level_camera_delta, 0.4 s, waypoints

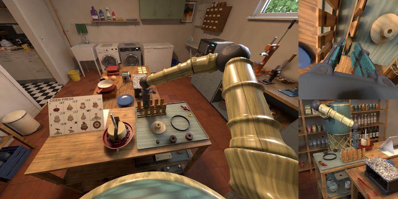R -27 597 629, 0 100 0, 14 0 -99, 27. Base. Head -8 40. Camera 742, 0 64 77, 100 0 0

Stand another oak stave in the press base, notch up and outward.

R499510500500500500500 B500500500 E501500
